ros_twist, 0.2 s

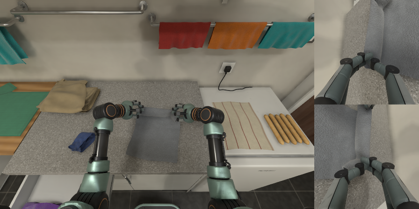R 578 -94 236, 58 50 -64, 74 0 67, 0, tips 0 -1 141, 12 -6 141, -12 3 147. L 596 87 237, 58 -50 -64, -74 1 -67, 0, tips 0 5 144, 12 7 142, -12 -7 148. Base. Head 0 50. Camera 130 0 837, 64 0 -77, 0 -100 0

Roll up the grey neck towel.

right_twist: {linear: {x: -0.019, y: -0.005, z: 0.052}, angular: {x: 0.01, y: -0.46, z: 0.03}}
right_gripper: {position: 0.000}
right_thumb: {thumb_x: 0.000, thumb_y: 0.000, thumb_z: 0.000}
right_index: {index_x: 0.000, index_y: 0.000, index_z: 0.000}
right_middle: {middle_x: 0.000, middle_y: 0.000, middle_z: 0.000}
left_twist: {linear: {x: -0.035, y: -0.004, z: 0.057}, angular: {x: -0.03, y: -0.45, z: -0.04}}
left_gripper: {position: 0.000}
left_thumb: {thumb_x: 0.000, thumb_y: 0.000, thumb_z: 0.000}
left_index: {index_x: 0.000, index_y: 0.000, index_z: 0.000}
left_middle: {middle_x: 0.000, middle_y: 0.000, middle_z: 0.000}
cmd_vel: {linear: {x: 0.000, y: 0.000}, angular: {z: 0.00}}
head: {pan: 0.00, tilt: 0.00}
